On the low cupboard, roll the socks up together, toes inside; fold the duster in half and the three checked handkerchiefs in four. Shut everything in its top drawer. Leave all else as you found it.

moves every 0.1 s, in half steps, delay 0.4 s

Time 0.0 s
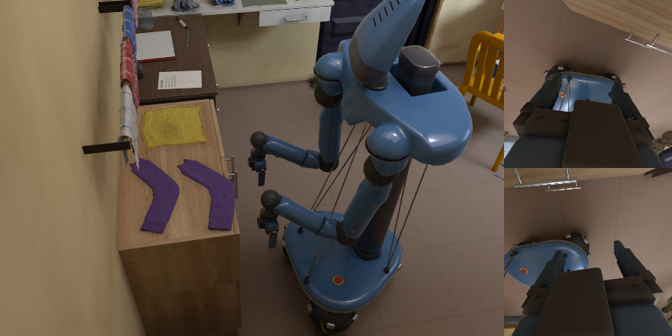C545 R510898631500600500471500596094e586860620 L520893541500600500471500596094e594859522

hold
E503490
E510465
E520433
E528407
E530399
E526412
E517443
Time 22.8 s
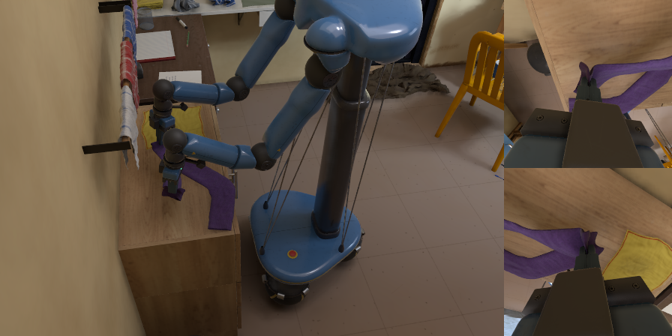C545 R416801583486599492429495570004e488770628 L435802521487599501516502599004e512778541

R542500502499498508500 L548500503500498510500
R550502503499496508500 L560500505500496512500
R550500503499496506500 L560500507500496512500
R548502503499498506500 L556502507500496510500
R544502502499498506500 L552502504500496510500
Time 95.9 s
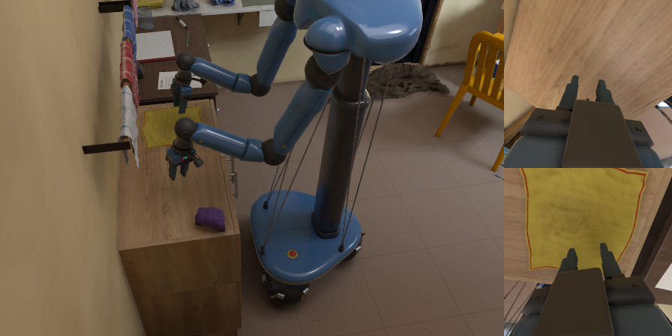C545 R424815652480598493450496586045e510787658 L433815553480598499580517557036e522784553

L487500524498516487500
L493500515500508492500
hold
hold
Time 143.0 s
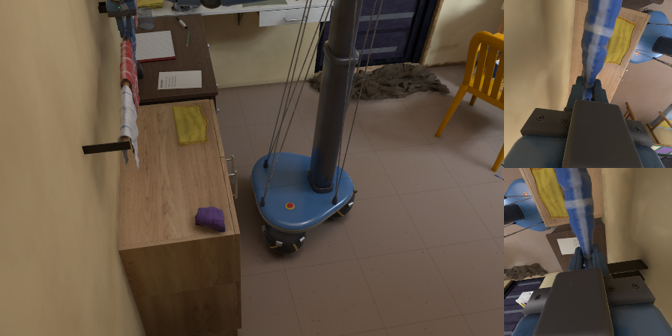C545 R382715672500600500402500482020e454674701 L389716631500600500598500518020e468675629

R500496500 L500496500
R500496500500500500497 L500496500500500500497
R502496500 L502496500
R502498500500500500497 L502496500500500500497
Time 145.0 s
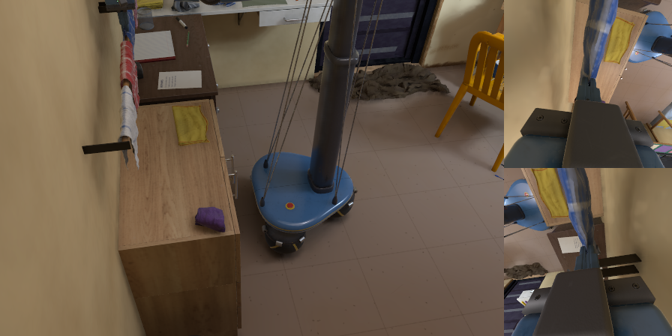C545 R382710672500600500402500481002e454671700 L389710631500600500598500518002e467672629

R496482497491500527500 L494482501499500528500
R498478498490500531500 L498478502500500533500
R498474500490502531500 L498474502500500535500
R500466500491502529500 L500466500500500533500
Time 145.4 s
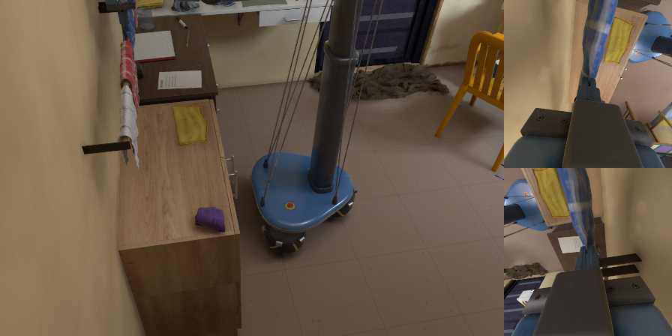C545 R382710672500600500402500481002e454671700 L390710631500600500598500518002e467672629

R504458499491500529500 L504460501499500528500
R508454499491500527500 L508456501497500526500
R512454502493502525500 L509454504498500524500
R516450503493502525500 L513450505497498526500
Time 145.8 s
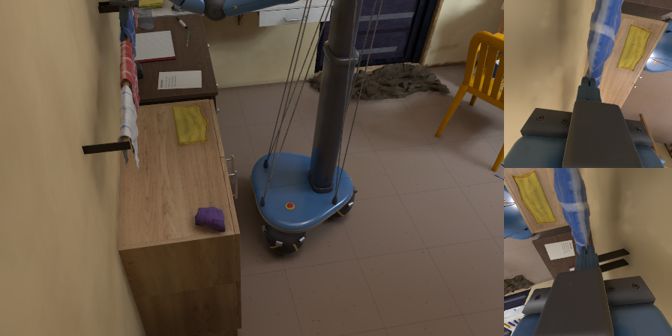C545 R381706671481598494404480482002e458688702 L388706631480598499596520518002e471688630

R520446504493502527500 L520446504497498528500
R526448505493502527500 L528448505497498528500
R532456504495500528500 L533454506497498526500
R540472505495500526500 L540472505497498526500
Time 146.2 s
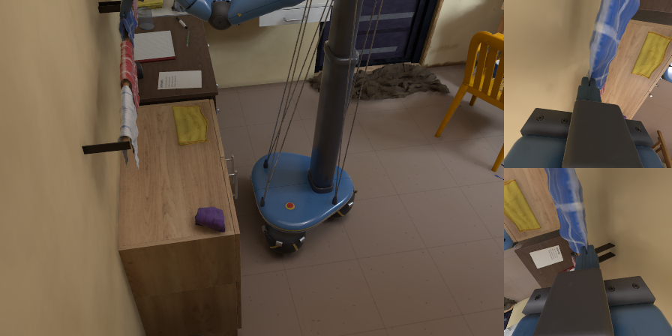C545 R382695671459590487411457486002e462696702 L389696631457590498588543518002e475696630

R548486503494502523500 L546486504497498526500
R559496499492502523500 L557496500497498526500
R566500494492502523500 L566500496497498526500
R565504490492502519500 L565504490498498524500
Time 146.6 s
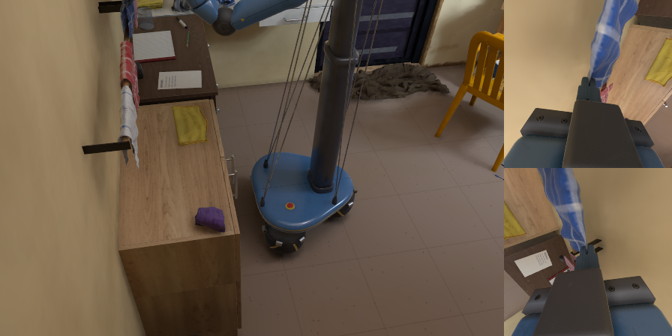C545 R388685672441579483422439489002e466703702 L395685632439579495577561518002e478703632

R558508484495502513500 L558506482496498520500
R547520476497500504500 L547518474496500511500
R539536466499500496500 L536534468497500506500
R532554459499500492500 L528552458496500499500
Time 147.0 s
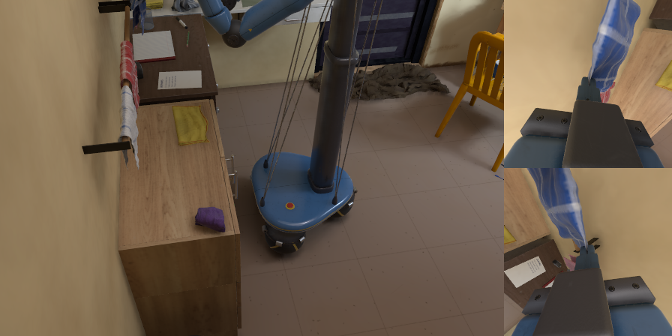C545 R400683672427565480434425494002e476715701 L407683632424565493563576517002e488716633

R529566453501498492500 L529564453495498495500
R528572450501498492500 L528570450495498493500
R527574452501500492500 L526576450495498493500
R522572457501500492500 L521574455498500491500
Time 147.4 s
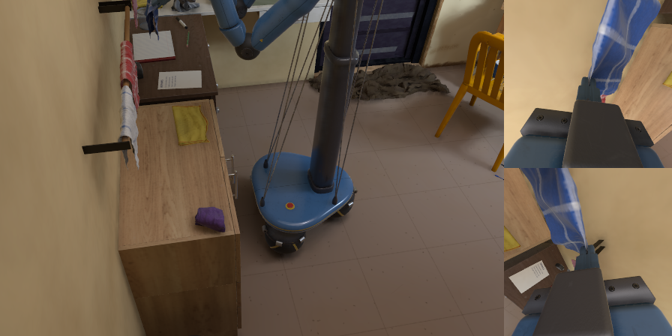C545 R411686668424561478438422497002e485723699 L418686628418556491555582516002e499727631

R515570462501498492500 L516570460498500491500
R509568465504498491500 L510566465498500489500
R506566469504500489500 L506568469498500487500
R505566472504500489500 L505568471500498488500
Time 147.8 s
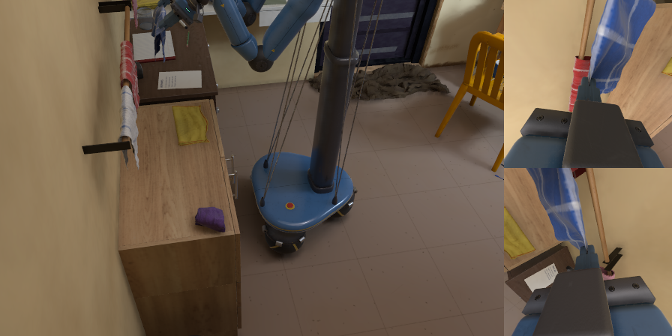C545 R417703657428566479433426496002e495729699 L424703616420559488558580513002e512736625

R507566475506498489500 L507566473500498488500
R508554481508498487500 L508554479502500480500
R506540489511500486500 L506542487503500472500
R505534493513500484500 L506538491505500471500
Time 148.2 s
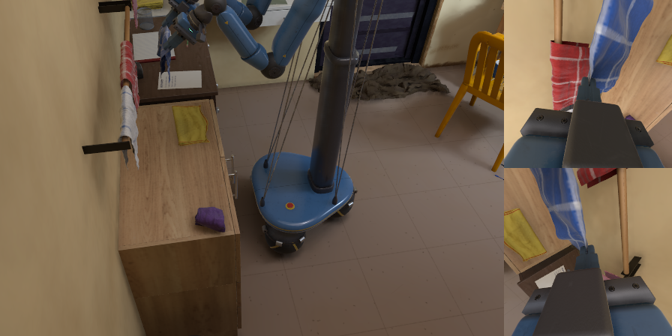C545 R420718649433572480428431493002e500732699 L427718608425565487564576512002e522741623

R503534494515500483500 L505536493505500471500
R501522496510500488500 L505522495504500480500
L502506498501500492500
hold
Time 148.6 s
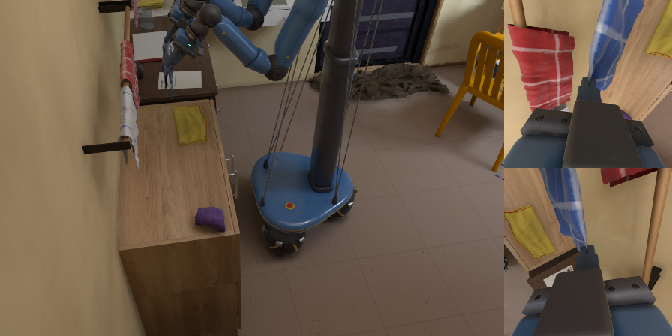C545 R421731644441579485421439489002e501732698 L428730603436576488575565514002e522741621

hold
hold
hold
hold
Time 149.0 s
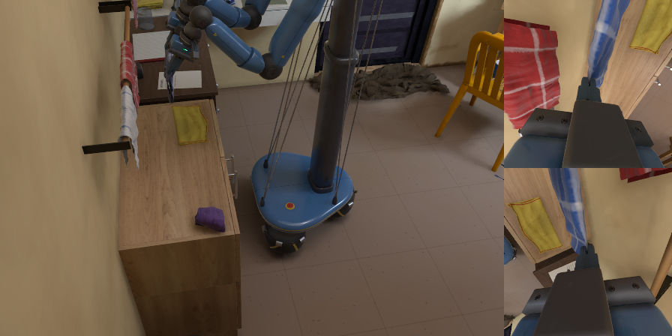C545 R421736643448585491416447485002e499730696 L429736602448585491583553515002e518739620

R498502500
hold
hold
hold
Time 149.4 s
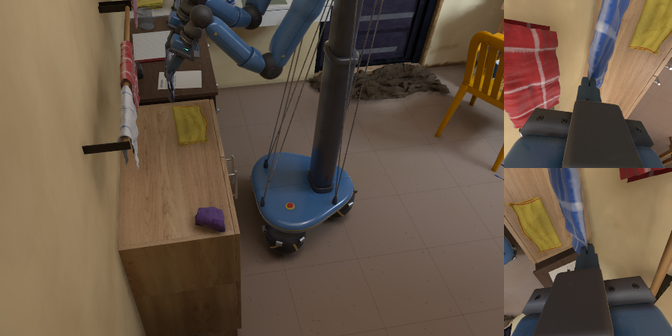C545 R422735644448585491417447485002e499730696 L429735602448585490583553515002e518739620

hold
hold
hold
hold
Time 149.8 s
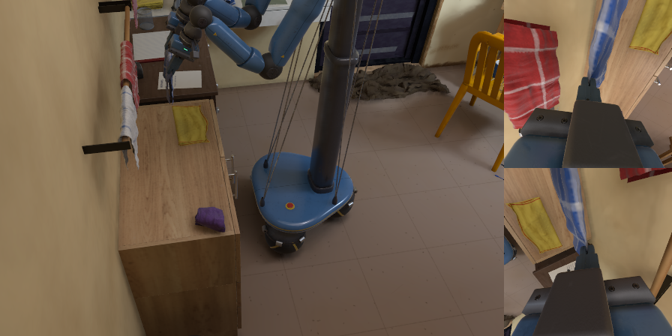C545 R421736643448585491417447485002e499730696 L429736602448585490583553515002e518739620

hold
hold
hold
R502502500 L500504500
R502512500e500514500 L500512500e500514500
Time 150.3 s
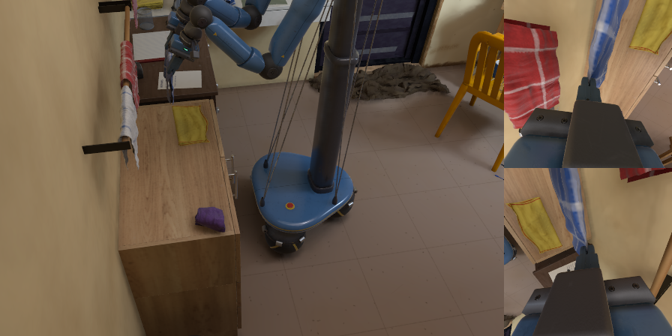C545 R421736643448585491417447485002e499730696 L429736602448585490583553515002e518739620

R500524500e500528500 L500524500e498526500
R500534500e498536500 L500534500e498536500
R498542500e500540500 L500542500e502540500
R500550500e504544503 L500550500e506544501
R500548502e504544503 L500548500e506544501
R502542500e502542500 L502542500e502542500
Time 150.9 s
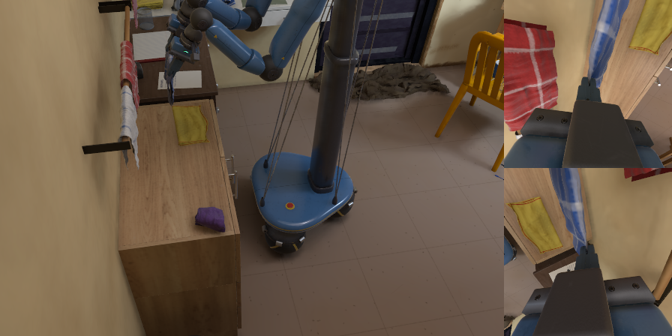C545 R422739644448585491417447485002e500733696 L429739602448585490583553515002e518742620

R502538500e500540500 L502538500e500540500
R500538500e500540500 L500538500e500540500
R500536500e500540500 L500536500e498540500
R500538500e500540500 L500538500e498540500
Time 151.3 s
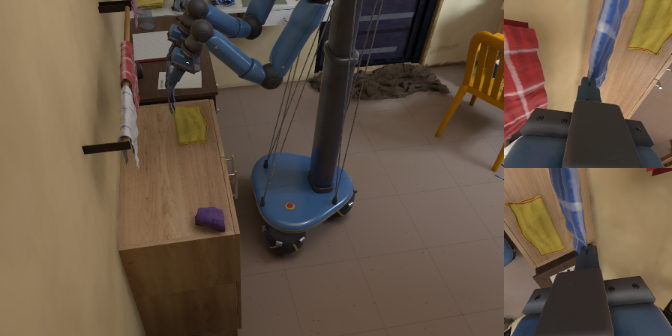C545 R421749644448585491417447485002e500743696 L429749602448585490583553515002e519751620

R500540500e500540500 L500540500e500540500
R500540500e500540500 L502538500e500540500
R502538500e500540500 L502538500e500540500
R502538500e500540500 L500540500e500540500
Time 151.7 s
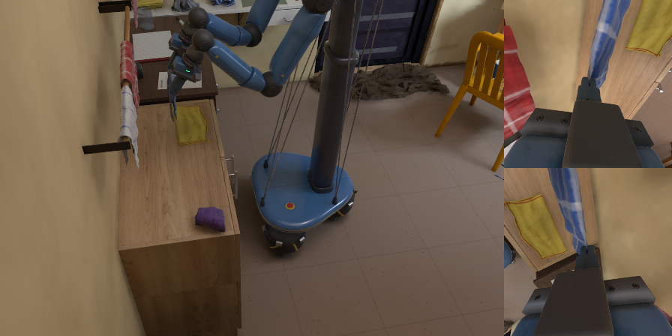C545 R422758644448585491417447485002e500752696 L429758602448585490583553515002e519760620

R500538500e500540500 L500540500e500540500
R500540500e500540500 L500540500e500540500
R500540500e500540500 L500540500e500540500
R500538500e500540500 L500538500e500540500
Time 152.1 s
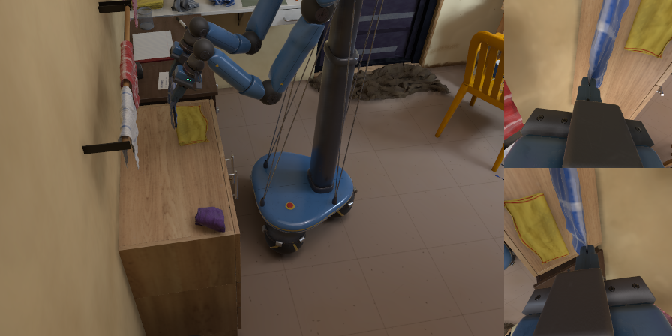C545 R422767644448585491417447485002e500761696 L429767602448585490583553515002e519769620

R500538500e500540500 L502536500e500540500
R500538502e500540500 L502536500e498540500
R502532502e498538498 L500532500e494538499
R502520500e497532495 L500522500e492532499
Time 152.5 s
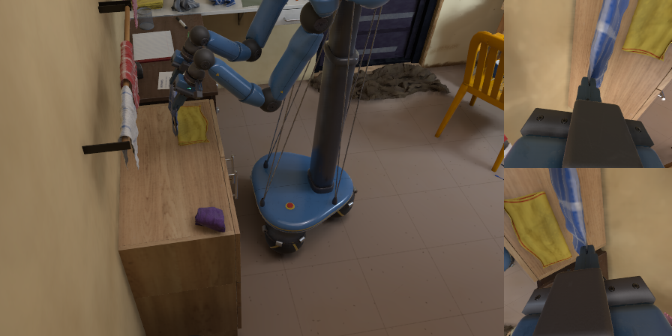C545 R422776643448585491417447485002e500770696 L429776602448585490583553515002e519778620

R500510498 L500510500e496516499
Le500504500
hold
hold
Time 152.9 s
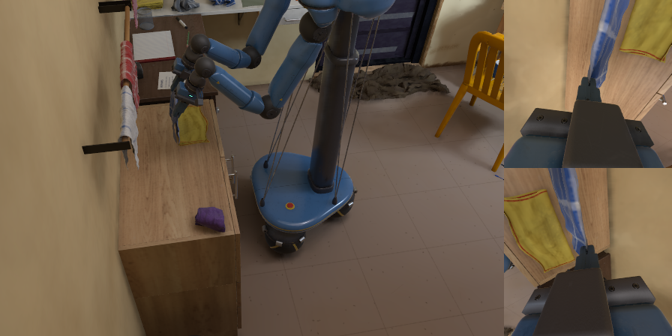C545 R422784644448585491417447485002e500778696 L429784602448585490583553515002e519787620

hold
B500504500
B500513500
B500523500
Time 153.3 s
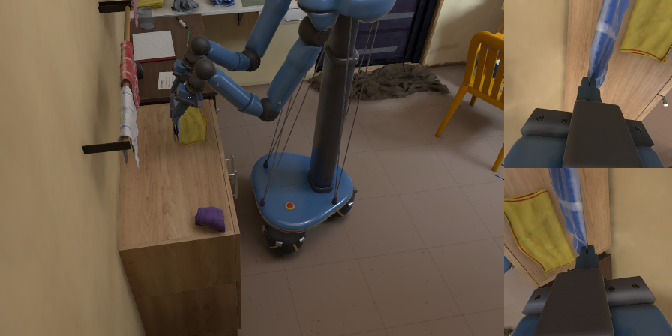C545 R422785643448585491417447485002e499780696 L429785602448585490583553515002e518789620

B500533500
B500541501
B500548501
B500552501
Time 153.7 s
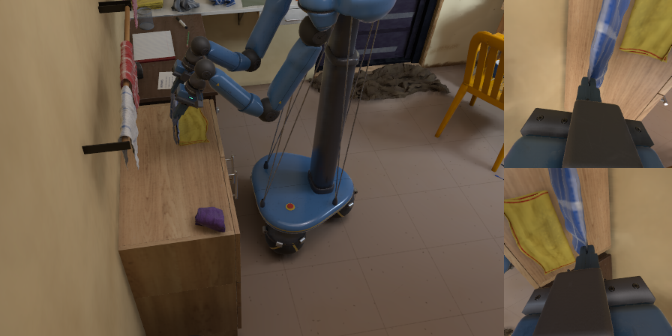C545 R422786643448585490417447485002e500780694 L429785602448585490583553515002e519789618

B500554500
B500554500
B500554501
B500552501
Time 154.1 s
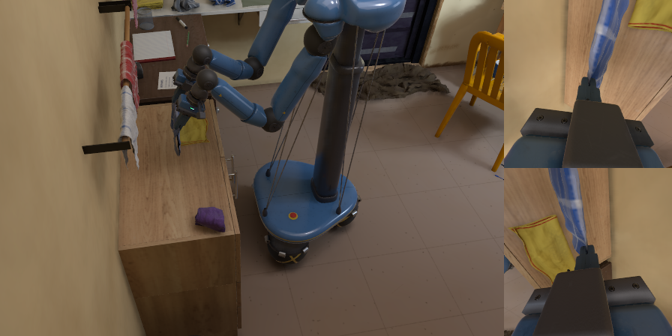C545 R425786624448585491417447484002e503780676 L433785583448585490583553516002e522789601

B500548501
B500542501
B500535500
B500526500
